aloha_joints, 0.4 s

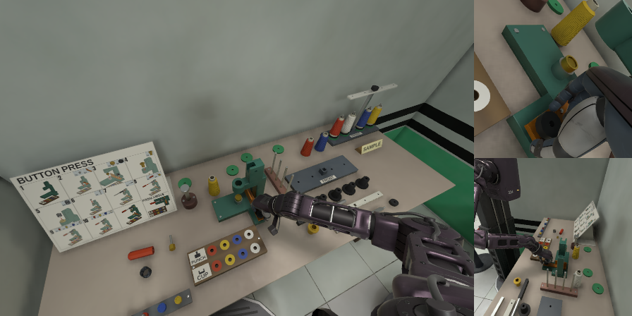R joints 34 51 -73 104 32 -38 27, 426 -139 42, 1 -2 -100, 80 61 -1, 24, tips 12 14 104, 12 64 105, 5 36 61, -8 34 54, -18 32 47. Torso joints 782. Base. Camera 128 -14 701, 66 -9 -74, -14 -99 0
[0.589, 0.897, -1.266, 1.821, 0.556, -0.664, 0.473, 0.29, 0.012, 0.014, 0.104, 0.012, 0.064, 0.105, 0.005, 0.036, 0.061, -0.008, 0.034, 0.054, -0.018, 0.032, 0.047, 0.782, 0.000, 0.000, 0.000]

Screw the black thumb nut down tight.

[0.949, 0.884, -1.653, 1.615, 1.545, -0.492, -0.717, 0.28, 0.012, 0.015, 0.104, 0.012, 0.064, 0.105, 0.005, 0.037, 0.062, -0.008, 0.034, 0.055, -0.017, 0.032, 0.049, 0.781, 0.000, 0.000, 0.000]
